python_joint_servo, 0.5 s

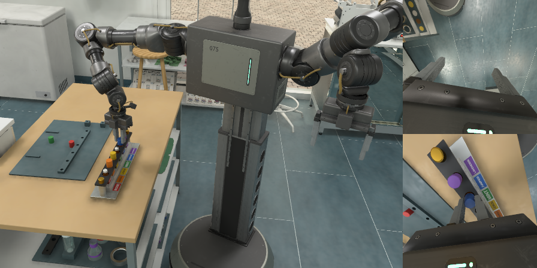R joints 67 81 -108 135 -62 -30 135, 237 -435 106, 0 0 -100, -4 100 0, 23. L joints -20 137 25 110 -69 39 137, 435 437 480, 0 0 -100, 0 100 0, 110. Torso joints 850. Base. Camera 1307 474 990, -77 -37 -52, -46 89 4
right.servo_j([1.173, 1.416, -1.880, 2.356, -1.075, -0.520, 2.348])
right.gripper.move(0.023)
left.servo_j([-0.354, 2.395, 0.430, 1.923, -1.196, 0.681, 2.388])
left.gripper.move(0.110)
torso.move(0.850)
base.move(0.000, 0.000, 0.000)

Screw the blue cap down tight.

right.servo_j([1.146, 1.416, -1.855, 2.353, -1.075, -0.523, 2.898])
right.gripper.move(0.014)
left.servo_j([-0.355, 2.396, 0.430, 1.922, -1.196, 0.682, 2.388])
